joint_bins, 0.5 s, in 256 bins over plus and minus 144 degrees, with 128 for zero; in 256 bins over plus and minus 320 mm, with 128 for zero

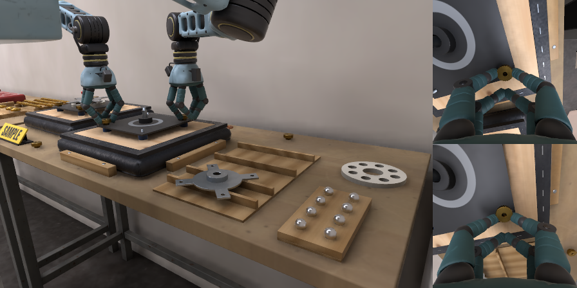R joints 60 38 -78 107 66 -90 79, 421 -120 84, 0 -1 -100, 98 -22 0, 16, tips 16 -16 130, 19 16 130, -19 5 126, -19 -5 127. L joints 86 32 -112 129 -109 73 -97, 287 66 84, -1 0 -100, -95 31 1, 18, tips 20 17 130, 19 -17 131, -19 -5 127, -19 5 127. Torso joints 740. Base. Camera -182 -669 255, 76 58 -30, 60 -80 -3

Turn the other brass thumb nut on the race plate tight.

127 127 129 128 127 127 146 1 128 128 128 128 128 128 128 128 128 128 128 128 128 128 128 128 128 128 128 82 128 138 131 128 115 133 128 116 133 128 140 133 128 128 128 128
